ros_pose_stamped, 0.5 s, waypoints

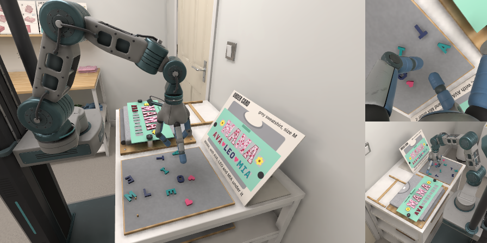R 445 -223 104, 0 1 -100, 100 0 0, 20, tips 0 -20 157, 124 0 138, 0 19 157, -124 0 138. Base. Camera 307 -775 507, 26 83 -49, 96 -28 2
pose: {position: {x: 0.4452, y: -0.2228, z: 0.1043}, orientation: {x: -0.707, y: -0.707, z: -0.002, w: 0.004}}
gripper: {position: 0.0200}
thumb: {thumb_x: 0.0000, thumb_y: -0.0197, thumb_z: 0.1574}
index: {index_x: 0.1238, index_y: 0.0000, index_z: 0.1384}
middle: {middle_x: 0.0000, middle_y: 0.0193, middle_z: 0.1572}
ring: {ring_x: -0.1238, ring_y: 0.0000, ring_z: 0.1384}
base: {forward: 0.0000, left: 0.0000, turn_left: 0.000}

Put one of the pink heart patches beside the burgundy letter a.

pose: {position: {x: 0.4790, y: -0.3335, z: 0.0654}, orientation: {x: -0.755, y: -0.656, z: -0.001, w: 0.001}}
gripper: {position: 0.0204}
thumb: {thumb_x: 0.0000, thumb_y: -0.0197, thumb_z: 0.1578}
index: {index_x: 0.1241, index_y: 0.0000, index_z: 0.1387}
middle: {middle_x: 0.0000, middle_y: 0.0192, middle_z: 0.1572}
ring: {ring_x: -0.1236, ring_y: 0.0000, ring_z: 0.1381}
